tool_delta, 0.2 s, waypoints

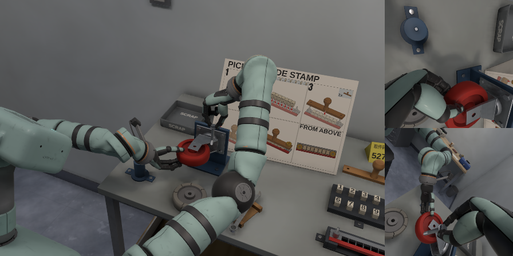R 75 598 816, 0 100 0, -90 0 44, 2, tips 13 29 104, 14 50 105, 6 37 53. L -12 733 842, 93 7 36, 12 -99 -12, 23, tips 17 -22 104, 16 -59 105, 4 -57 105. Base. Camera 1682, 2 60 80, 100 -3 0

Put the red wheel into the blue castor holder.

R501501499500500500498t500509497i501491497m500500500 L499501502501500501486t502468485i501526490m500513495 B500500500
